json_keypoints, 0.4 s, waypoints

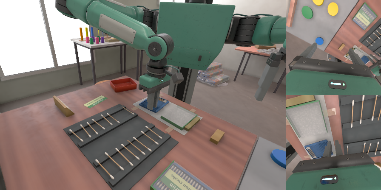R 490 -57 51, -1 -2 -100, 91 -41 0, 13. L 598 258 212, 0 0 -100, 0 -100 0, 110. Camera 946 56 351, -83 -28 -49, -35 94 6
{"right": {"points": [490.9, -54.3, 170.7, 475.0, -49.8, 50.7, 505.5, -63.3, 50.8]}, "left": {"points": [597.9, 258.3, 332.0, 597.8, 193.3, 212.0, 597.7, 323.3, 212.0]}}

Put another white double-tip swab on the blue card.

{"right": {"points": [564.3, -39.9, 158.7, 548.5, -34.8, 38.6, 579.8, -48.9, 38.8]}, "left": {"points": [598.1, 257.6, 332.2, 598.0, 192.7, 212.2, 598.0, 322.7, 212.2]}}
